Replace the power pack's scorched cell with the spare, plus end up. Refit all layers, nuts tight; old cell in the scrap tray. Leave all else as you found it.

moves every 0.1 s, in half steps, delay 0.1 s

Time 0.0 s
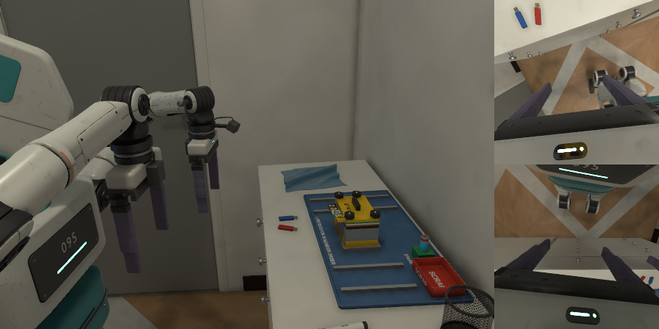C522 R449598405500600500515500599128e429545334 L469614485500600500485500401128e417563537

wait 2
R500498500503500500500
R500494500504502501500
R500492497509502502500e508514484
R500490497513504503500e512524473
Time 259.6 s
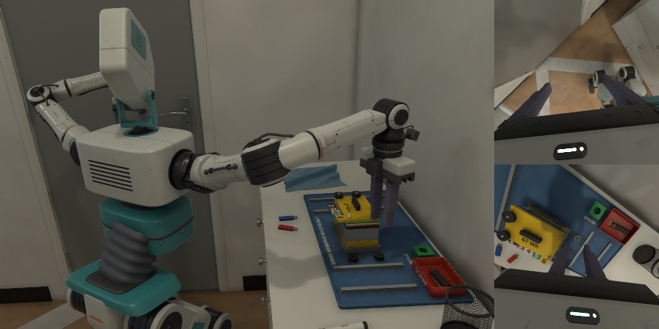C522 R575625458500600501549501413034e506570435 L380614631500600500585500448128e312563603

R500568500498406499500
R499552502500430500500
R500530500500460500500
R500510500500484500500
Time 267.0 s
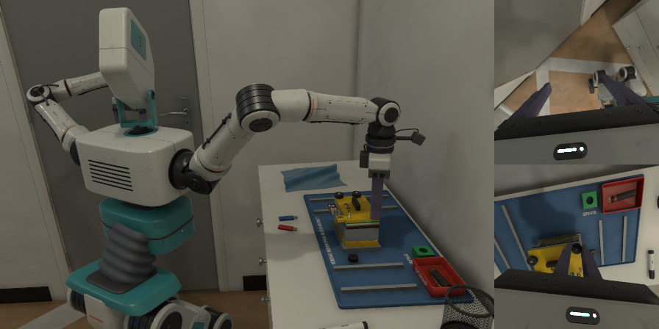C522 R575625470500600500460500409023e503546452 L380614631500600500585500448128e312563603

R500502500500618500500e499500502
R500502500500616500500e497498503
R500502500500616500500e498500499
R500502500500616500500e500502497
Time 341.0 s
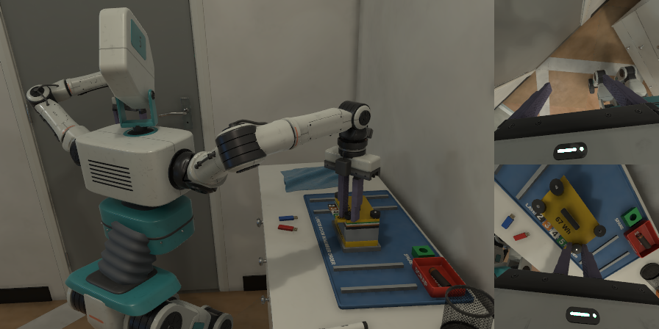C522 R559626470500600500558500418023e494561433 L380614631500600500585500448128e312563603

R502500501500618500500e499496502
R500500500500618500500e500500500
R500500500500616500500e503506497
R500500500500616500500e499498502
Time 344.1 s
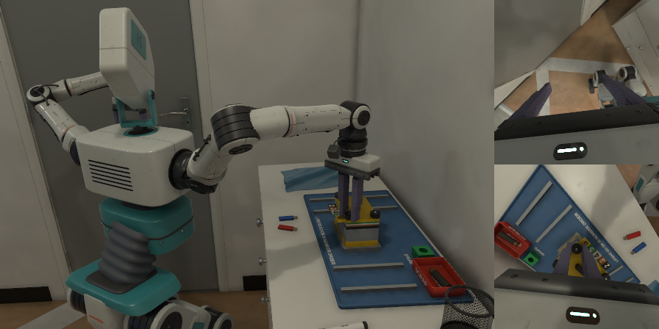C522 R559626470500600500437500578024e491553438 L380614631500600500585500448128e312563603

hold
hold
hold
R500500500500476500500
R500500500500434500500
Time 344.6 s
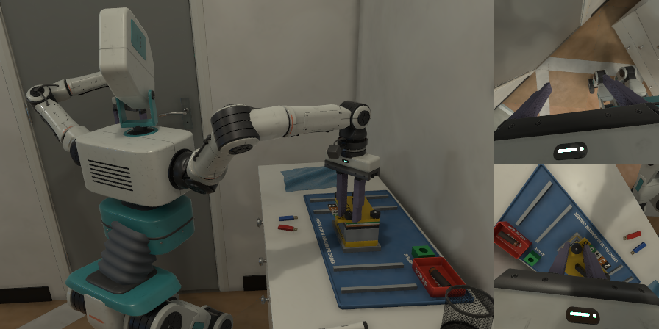C522 R559626470500600500435500576034e491553438 L380614631500600500585500448128e312563603

R500502500500406500500
R500502500500396500500
R500500500500396500500e514542480
R500500500500396500500
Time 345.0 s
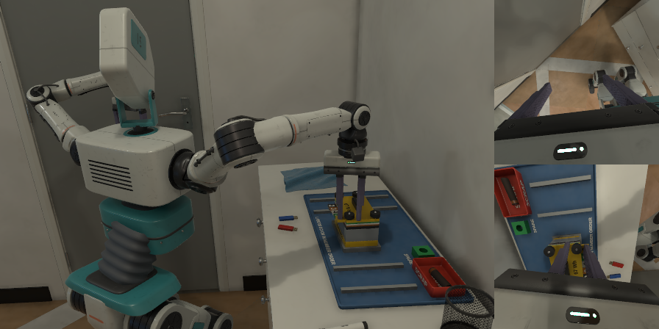C522 R559626470500600500401500515034e493559434 L380614631500600500585500448128e312563603

R500500500500396500500
R500500500500396500500
R500500500500396500500
R501500498498398499500e513532490
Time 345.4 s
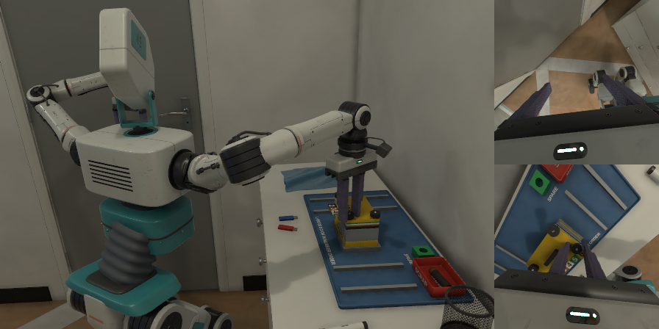C522 R559626470500600501420500440034e495567431 L380614631500600500585500448128e312563603

R500500500498398499500
R500500500500396500500
R500500500500408500500
R500500500500430500500e499496502
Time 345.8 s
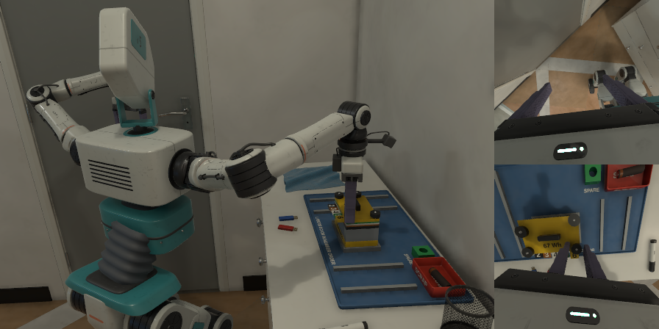C522 R559626470500600500486500401034e498573429 L380614631500600500585500448128e312563603

R500500500499456502484
R500500500500482500500
R500500500500496500500
hold
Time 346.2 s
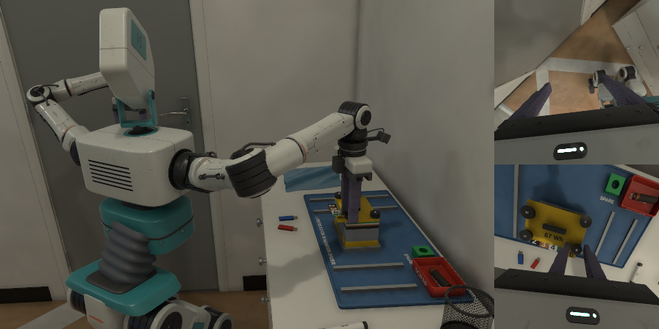C522 R559626470500600500514500401032e498573429 L380614631500600500585500448128e312563603

R500500500
hold
R500500500500524500492
R500500500500566500500
R500500500500596500500
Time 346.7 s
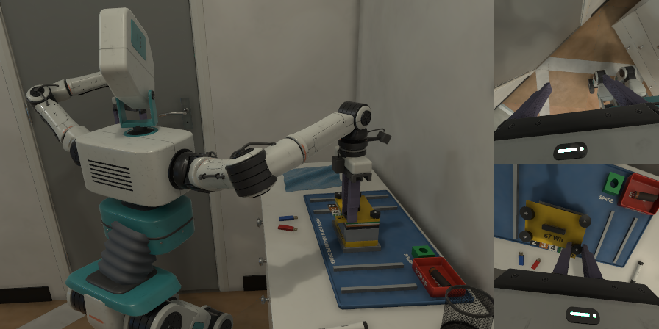C522 R559626470500600500507500400025e498573429 L380614631500600500585500448128e312563603

R500500500500604500500
R500500500500606500504
R500500500500608500500e488470511
R500500500498606499490
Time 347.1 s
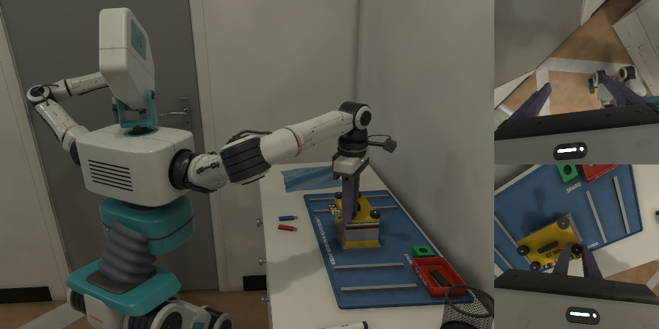C522 R559626470500600500437500422026e495566431 L380614631500600500585500448128e312563603

R500500500500606500490e494478511
R500500500500606500500e499492504
R501500498500606500500e500496503
R500500500500606500490e500496503
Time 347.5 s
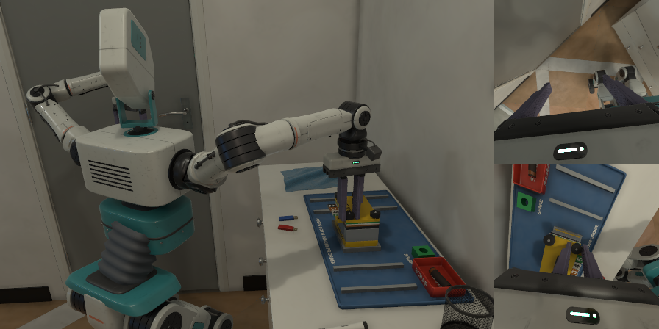C522 R559626470500600500400500491026e493561433 L380614631500600500585500448128e312563603

R500500500500606500500
R500500500500594500500e494474513
R500500500500574500500
R500500500500548500500
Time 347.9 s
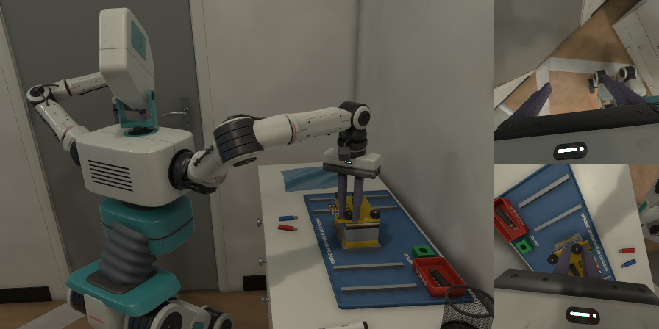C522 R559626470500600500422500563024e492558435 L380614631500600500585500448128e312563603

hold
hold
hold
R500500500500504500510
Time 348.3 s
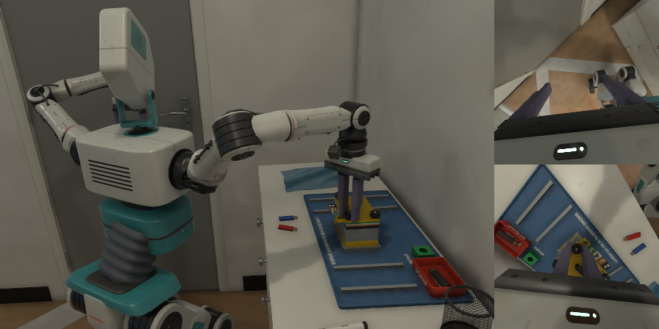C522 R559626470500600500436500577025e492556436 L380614631500600500585500448128e312563603

hold
hold
hold
hold
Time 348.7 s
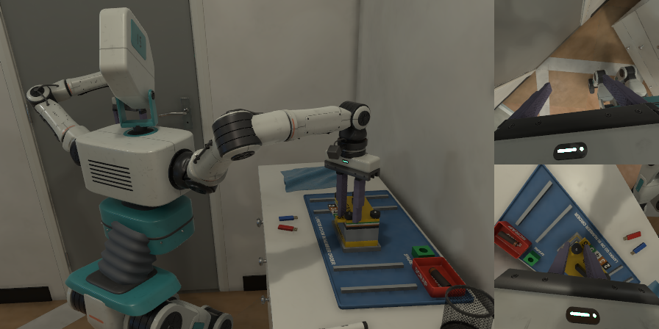C522 R559626470500600500437500578035e492556436 L380614631500600500585500448128e312563603

hold
R500490500500492500500
R500470500500478500500
R496450502500458500500
R487434503500438500500
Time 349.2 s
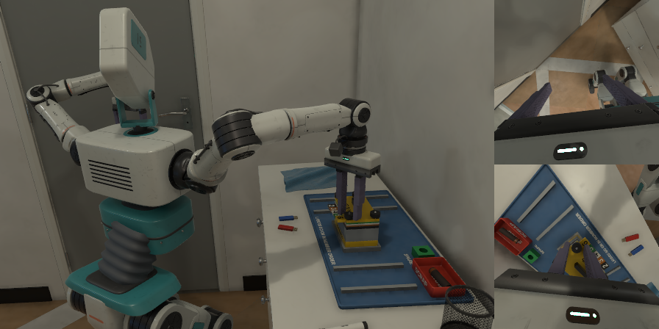C522 R559623470500600500431500573035e492556436 L380614631500600500585500448128e312563603

R471434507500428500526e493512489
R450448516500422500500
R446470518499432502500
R457486511499456502500
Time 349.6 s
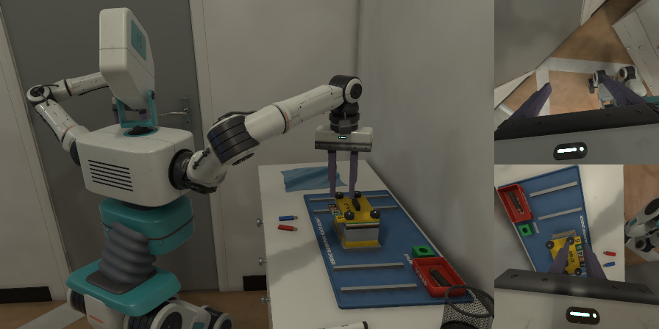C522 R552609472501600500404501528036e489558433 L380614631500600500585500448128e312563603

R474498507500476503500
hold
hold
R500500500
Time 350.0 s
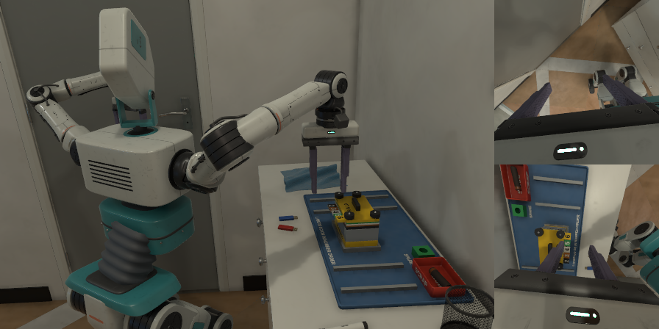C522 R546608474500600500400500505061e487559432 L380614631500600500585500448128e312563603

hold
hold
hold
hold
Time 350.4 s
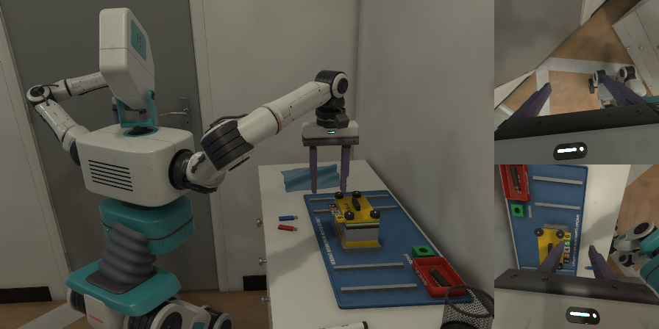C522 R546608474500600500400500506061e487559432 L380614631500600500585500448128e312563603

hold
hold
hold
hold
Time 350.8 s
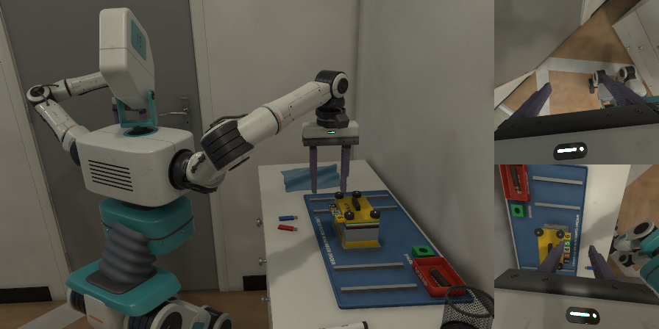C522 R546608474500600500400500506061e487559432 L380614631500600500585500448128e312563603

done
